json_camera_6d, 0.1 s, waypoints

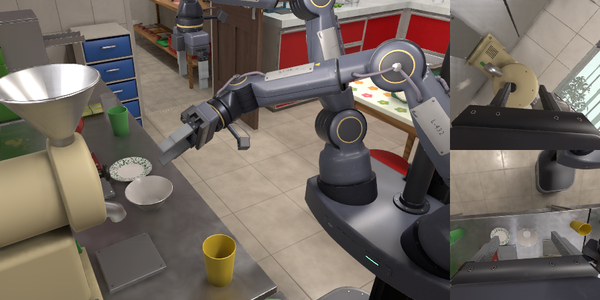R -84 -191 966, 1 85 52, 51 45 -74, 110. L -120 6 746, -72 58 -37, 16 -38 -91, 59. Camera 1553, -1 -85 -52
{"right": {"position": [-0.084, -0.191, 0.966], "rotation": [0.863, -0.271, 0.427, 0.506, 0.447, -0.738], "gripper": 0.110}, "left": {"position": [-0.120, 0.006, 0.746], "rotation": [0.672, 0.717, -0.185, 0.156, -0.381, -0.911], "gripper": 0.059}}

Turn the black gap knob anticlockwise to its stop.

{"right": {"position": [-0.084, -0.191, 0.965], "rotation": [0.863, -0.271, 0.427, 0.506, 0.447, -0.738], "gripper": 0.110}, "left": {"position": [-0.197, 0.032, 0.771], "rotation": [0.497, 0.755, -0.427, 0.187, -0.574, -0.797], "gripper": 0.059}}
